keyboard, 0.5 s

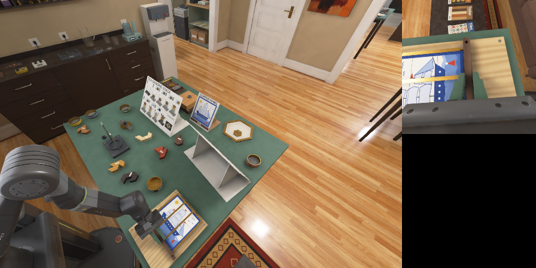R -190 866 163, 42 79 -44, -73 0 -69, 15. Base. Camera 1728, -1 73 68, 100 1 0

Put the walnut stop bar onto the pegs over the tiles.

> s1 z15
